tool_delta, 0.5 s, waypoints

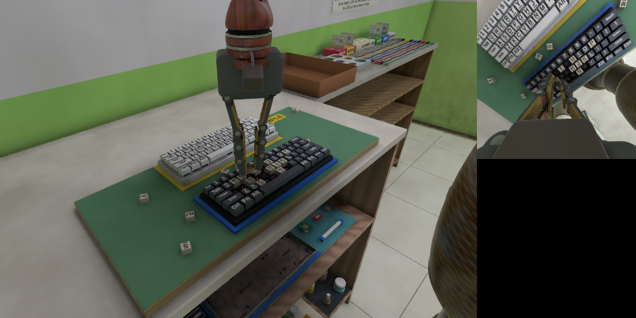R 10 272 418, 0 100 0, 100 0 7, 14. Camera 364, -2 54 84, 100 3 0

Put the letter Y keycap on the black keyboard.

R537525501499500594499
